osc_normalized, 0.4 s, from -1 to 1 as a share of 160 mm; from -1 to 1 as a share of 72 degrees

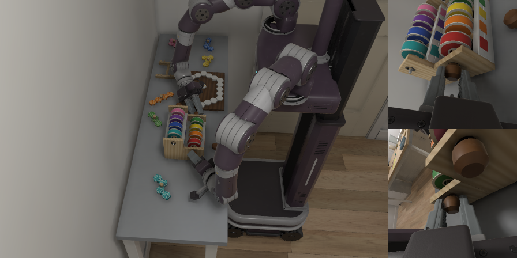R 366 56 55, -39 81 -44, 75 -1 -67, 24. L 366 279 55, 51 -81 -28, -47 1 -88, 24. Base. Camera 310 1069 1106, 5 -66 -75, -100 -7 0

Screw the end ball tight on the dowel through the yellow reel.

[-0.003, 0.001, 0.003, 0.003, 0.139, -0.002, 0.17, -0.001, -0.002, -0.002, -0.007, -0.184, 0.005, 0.18, 0.000, 0.000, 0.000]
